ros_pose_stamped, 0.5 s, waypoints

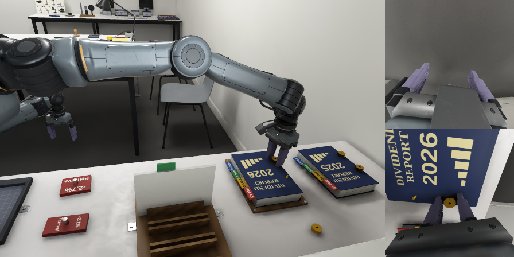R 202 -884 806, 0 0 -100, 86 52 0, 35. L 490 44 635, 0 0 -100, 0 -100 0, 94. Base. Camera -473 -604 1310, 86 1 -52, 5 -100 5
right_pose: {position: {x: 0.2015, y: -0.8837, z: 0.8059}, orientation: {x: 0.491, y: 0.871, z: -0.001, w: 0.000}}
right_gripper: {position: 0.0351}
left_pose: {position: {x: 0.4904, y: 0.0437, z: 0.6347}, orientation: {x: -1.000, y: 0.000, z: 0.000, w: 0.000}}
left_gripper: {position: 0.0940}
base: {forward: 0.0000, left: 0.0000, turn_left: 0.000}

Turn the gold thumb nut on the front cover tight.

right_pose: {position: {x: 0.2019, y: -0.8841, z: 0.8060}, orientation: {x: 0.492, y: 0.870, z: -0.001, w: 0.000}}
right_gripper: {position: 0.0001}
left_pose: {position: {x: 0.4905, y: 0.0441, z: 0.6342}, orientation: {x: -1.000, y: 0.000, z: 0.000, w: 0.000}}
base: {forward: 0.0002, left: 0.0000, turn_left: 0.000}
